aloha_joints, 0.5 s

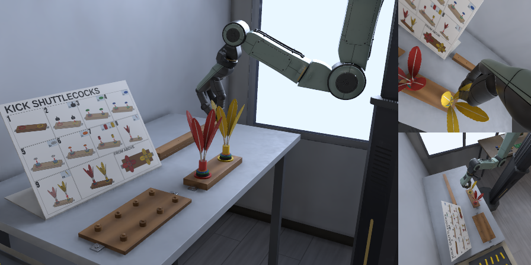R joints -41 -2 119 -5 -98 15, 374 268 1004, -27 -12 -95, 87 40 -30, 0, tips 19 47 148, 27 61 150, 10 62 149, -13 52 67. Torso joints 832. Base. Camera -632 945 1344, 81 -49 -31, -52 -85 1
[-0.724, -0.037, 2.077, -0.093, -1.709, 0.264, 0.00, 0.019, 0.047, 0.148, 0.027, 0.061, 0.150, 0.010, 0.062, 0.149, -0.013, 0.052, 0.067, 0.832, 0.000, 0.000, 0.000]

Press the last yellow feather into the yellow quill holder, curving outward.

[-0.728, -0.037, 2.074, -0.097, -1.706, 0.274, 0.00, 0.023, 0.076, 0.135, 0.026, 0.045, 0.143, 0.007, 0.049, 0.142, -0.013, 0.052, 0.067, 0.832, 0.000, 0.000, 0.000]
